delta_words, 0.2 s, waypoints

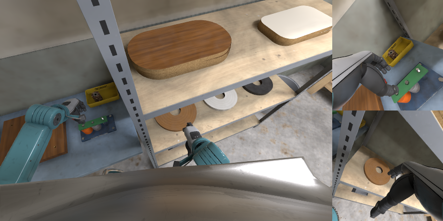R 87 575 177, 0 100 0, -9 0 100, 96, tips 15 -12 123, 21 106 124, 4 106 125. L -376 584 307, 0 100 1, 27 1 -96, 48, tips 15 -15 124, 21 -78 125, 4 -78 125. Base. Camera 702, 0 87 50, 100 0 0

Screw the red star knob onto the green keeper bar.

R right 0 L left 40 up 2 away 16 cw 9 open 1t500501500i500500500m500500500 B500500500
